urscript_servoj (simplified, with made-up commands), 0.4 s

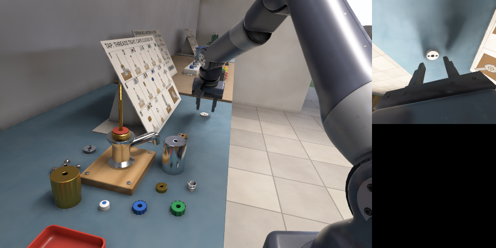R joints 74 56 60 -17 44 -141, 194 -644 897, -10 -41 -91, 97 -22 0, 48. Torso joints 488. Camera 353 172 1194, -10 -90 -42, -99 6 11
servoj([1.2975, 0.9732, 1.0468, -0.2984, 0.7599, -2.4636])
rq_move(143)
set_torso([0.488])

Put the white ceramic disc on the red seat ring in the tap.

servoj([1.2947, 0.9697, 1.0531, -0.3013, 0.7562, -2.4584])
